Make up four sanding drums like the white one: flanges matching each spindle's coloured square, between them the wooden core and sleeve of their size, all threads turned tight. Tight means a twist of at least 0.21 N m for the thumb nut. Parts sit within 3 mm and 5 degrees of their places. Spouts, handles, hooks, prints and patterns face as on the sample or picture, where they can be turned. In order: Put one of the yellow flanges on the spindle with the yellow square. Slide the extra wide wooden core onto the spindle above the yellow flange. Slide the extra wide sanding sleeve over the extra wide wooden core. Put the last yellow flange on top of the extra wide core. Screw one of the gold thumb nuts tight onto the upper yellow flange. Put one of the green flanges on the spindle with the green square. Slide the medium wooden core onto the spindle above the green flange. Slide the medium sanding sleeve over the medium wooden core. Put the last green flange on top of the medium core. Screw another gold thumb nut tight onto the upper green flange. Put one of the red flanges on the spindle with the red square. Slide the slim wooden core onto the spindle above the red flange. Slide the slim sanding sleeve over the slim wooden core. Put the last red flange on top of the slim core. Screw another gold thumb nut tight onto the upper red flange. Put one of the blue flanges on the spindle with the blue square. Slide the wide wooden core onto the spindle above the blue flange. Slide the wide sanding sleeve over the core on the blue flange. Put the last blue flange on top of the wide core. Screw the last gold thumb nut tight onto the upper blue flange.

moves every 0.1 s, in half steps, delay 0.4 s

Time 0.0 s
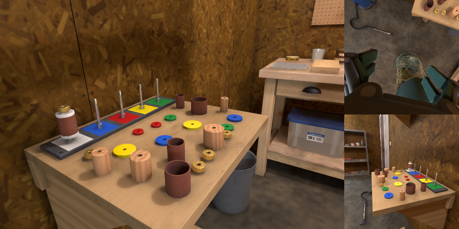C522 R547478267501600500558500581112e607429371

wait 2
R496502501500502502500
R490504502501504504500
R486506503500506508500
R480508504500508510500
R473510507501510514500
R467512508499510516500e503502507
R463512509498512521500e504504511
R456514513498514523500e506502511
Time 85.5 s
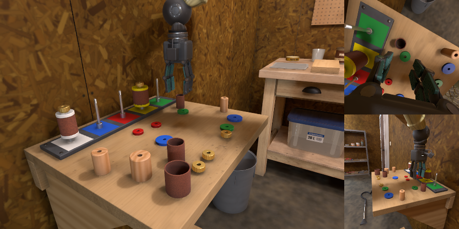C522 R503550429499600500591500459053e599421410

hold
hold
R500498498
R500506498
R500522498
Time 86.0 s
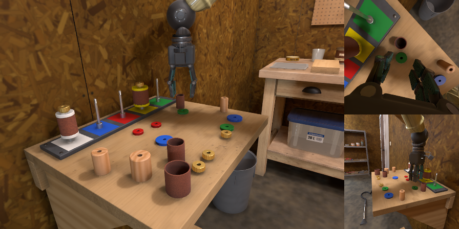C522 R505552428500600500598500482053e603424415

R500542498
R498560498
R500562498e475530509
R500546498
R502526498
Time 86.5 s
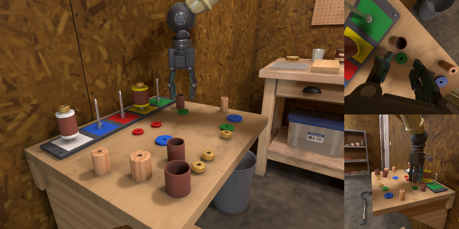C522 R505556428500600500598500482053e602425415

R500508498
hold
hold
R502498500500500500476
hold
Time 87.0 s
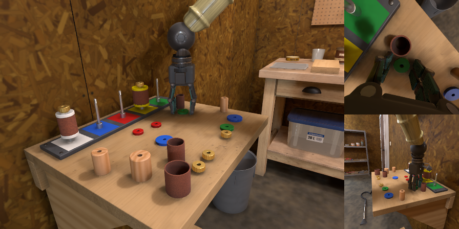C522 R505568428500600500598500482053e596430416

hold
hold
hold
hold
hold
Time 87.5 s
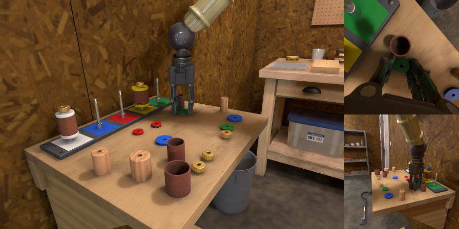C522 R505568428500600500598500482038e596430416

hold
R500484498
R500466500
R496444503500492500500
R490432510500484500500e530488508
R473426528500476500500e524502518
R457424549500468500500e512514520
R445430562500464498500e495526517
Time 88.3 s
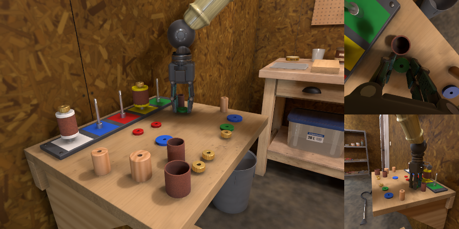C522 R505565428500600500598500482038e597429416

R440440567500462500500e481536516
R436452570500462500500e468544514
R440468567502462500500e459548510
R453490552502464502500
R468502533502468502500
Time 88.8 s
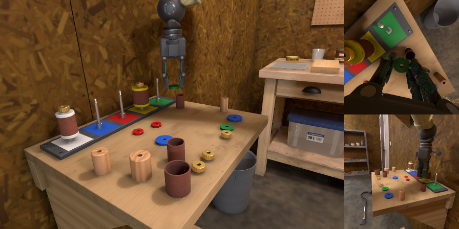C522 R497546437500600500600500506038e601430420

R485504515502480502500
hold
hold
hold
R500508498
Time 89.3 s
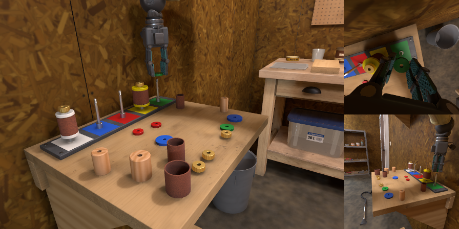C522 R483539452501600499593500536038e593441422

R500518498
R500522498
R500524500
R502538500
R502554498
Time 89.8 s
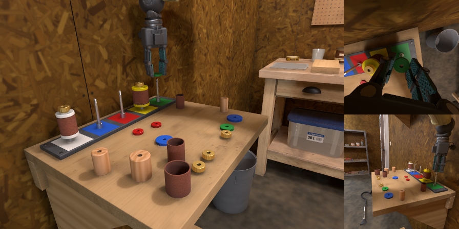C522 R482540453500600500591500541038e592442422

R500564498e488530511
R500564498
R500552500
R500532498
R500512498
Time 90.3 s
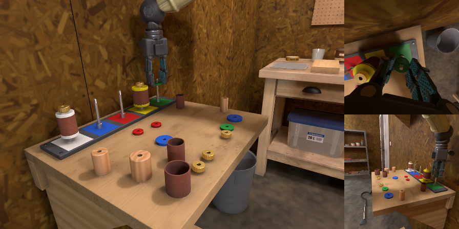C522 R482550453500600500591500541038e590446423

hold
hold
R502500498500500500512
hold
hold
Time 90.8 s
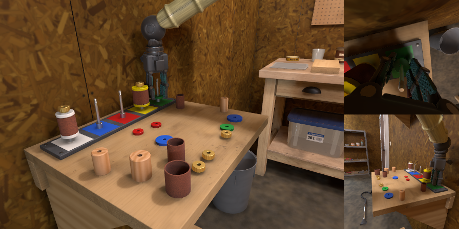C522 R482561453500600500591500541038e587451424

R500498500
R500490500
R500476498
R500454498
R502428498e518474497
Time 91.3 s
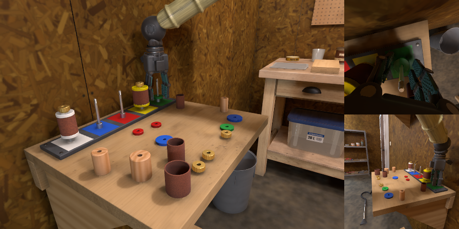C522 R482561453500600500591500541050e587451424

R499418486e519466492
R493422467e511462486
R487436442e501460475
R482454416e492462469
R478472400500500498497e485464464
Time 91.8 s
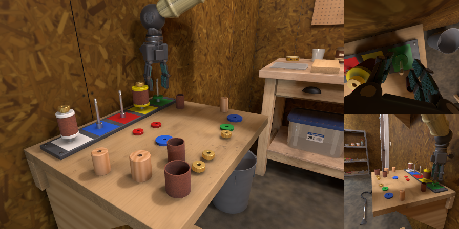C522 R482550453500600500591500541050e590447424

R475486395e478470461
R475494393e476474462
R475500395e476478462
R476504397e472482461
R478508396e470484459
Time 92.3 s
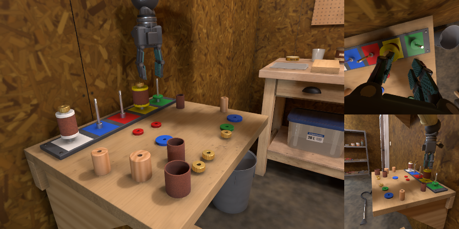C522 R478537434500600500591499541047e590437417

R475512395e469486457
R475514395e467490456
R478516396e464492454
R476516397e464494452
R476520397e462496450
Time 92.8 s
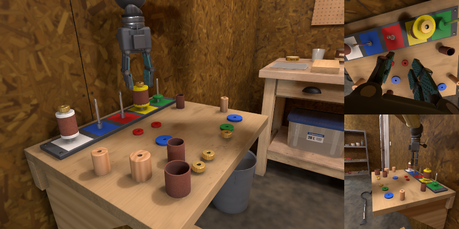C522 R472539406501600500591499541047e582431406

R478524398e462500450
R476522399e461502448
R478524398e461504446
R479526402e463506448
R478526409e464510450
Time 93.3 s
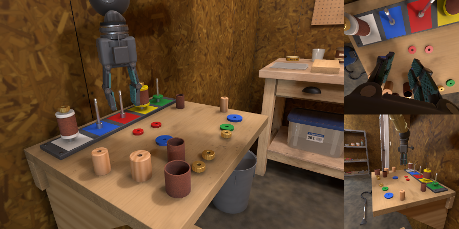C522 R465544378501600500591499541047e572429393

R481522426
R488516447
R494508471498500502500
R500502488
hold
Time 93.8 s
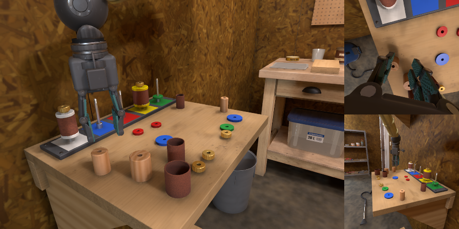C522 R460551352501600500591499541047e561430378

hold
hold
R498510500
R498522502
R498536502
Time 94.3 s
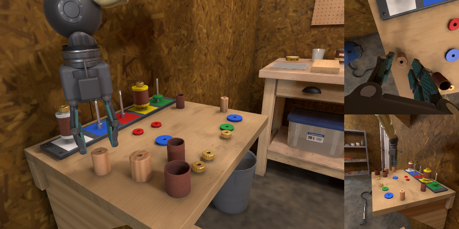C522 R458552347500600500591500541047e558431373

R500544500
R500538500e488520502
R500524500e491516504
R500512500e496508503
hold
hold
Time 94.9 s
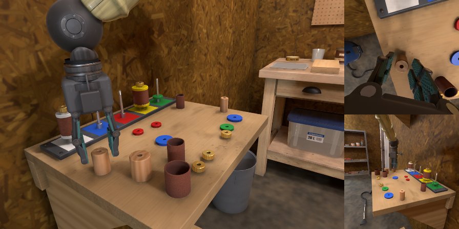C522 R458559347500600500591500541047e556434373

R500498500500500500477
hold
hold
hold
hold
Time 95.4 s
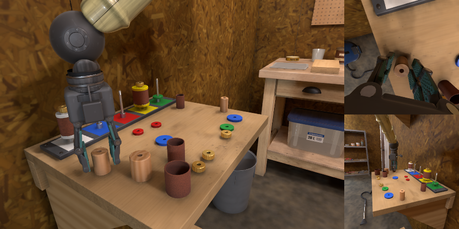C522 R458563347500600500591500541047e554436373

hold
R502484502
R503468507
R508452529
R512444553
R517442574e542476549
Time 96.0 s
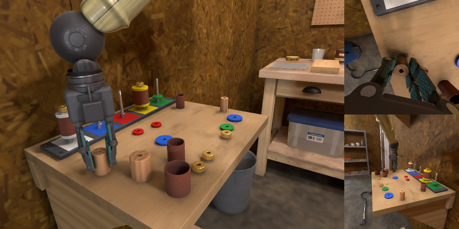C522 R458563347500600500591500541032e554436374

R521446588e546482556
R522452591e545486554
R522458593e545490550
R523462595e542492549
R524466599e542496549
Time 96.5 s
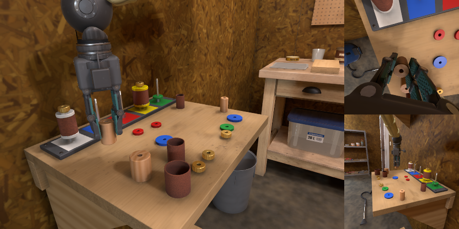C522 R461549360500600499591500541032e562430380

R523468597e540498547
R523472597e539502545
R524474599e537504544
R524476601e537508542
R524478601e535510542
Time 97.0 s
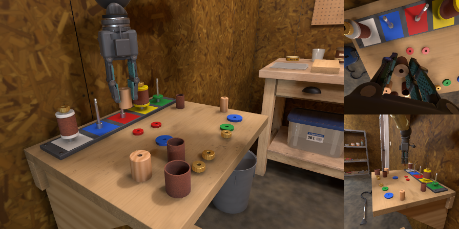C522 R467539386500600499591501541032e574428394

R524484601e530514541
R524488601e528516537
R524492599e525520536
R524496599e523522536
R524500601e519526535
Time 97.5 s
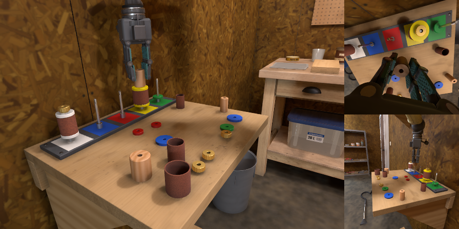C522 R473532413500600499591500541032e585430407

R523508595e514528532
R521512586e512528528
R514510562e506520519
R510508539e502514512
R503502516e501506504
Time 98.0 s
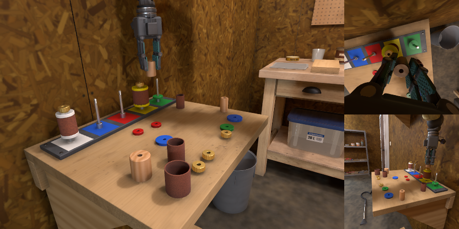C522 R479531441500600499591500541032e592435417

Re500502502
R502498498
hold
hold
R500498498
